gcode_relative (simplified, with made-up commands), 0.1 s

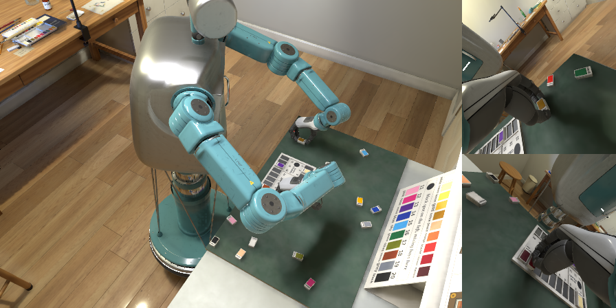R 366 -239 37, -1 0 -100, -87 49 0, 0, tips 15 44 119, 21 53 122, 4 56 122. L 448 57 37, 0 0 -100, 85 -52 0, 27, tips 15 -26 124, 21 -68 125, 4 -68 125. Base. Camera 183 -962 1102, -1 66 -75, 100 2 1

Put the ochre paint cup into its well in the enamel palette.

T1 G91 G1 X-0.4 Y-0.5 Z-3.8 A0.1 B-0.3 C0.0 S14.0
T1 M100 (thumb) 0.4 -2.7 1.2
T1 M100 (index) 0.4 2.5 1.6
T1 M100 (middle) 0.0 1.3 1.6
T2 G91 G1 X-0.1 Y0.2 Z4.0 A0.0 B0.0 C0.0 S12.5
T2 M100 (thumb) 0.0 1.2 1.0
T2 M100 (index) -0.2 -1.0 1.0
